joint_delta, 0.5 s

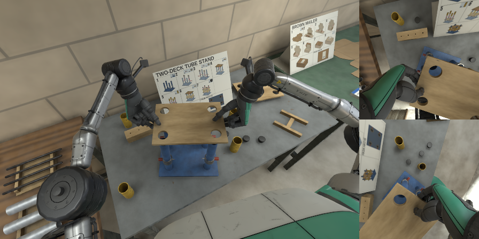R joints 101 76 -71 117 -71 95 -19, 443 -227 284, 31 73 -61, -31 -53 -79, 10, tips 15 38 124, 23 64 125, 6 63 125, -10 43 56, -22 42 51. L joints 108 2 -84 38 109 -110 73, 533 -30 284, -73 -41 -54, -45 -31 84, 8, tips 15 -40 123, 24 -63 125, 7 -63 124, -10 -43 56, -22 -42 51. Torso joints 213. Base. Camera 164 43 770, 56 -25 -79, -45 -89 -4

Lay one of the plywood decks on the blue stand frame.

R472515480517477461488490t502508498i499497499m500493497r500500500l500500500 L473514490530489532504492t501495499i500502500m500505497r500500500l500500500 B500500500
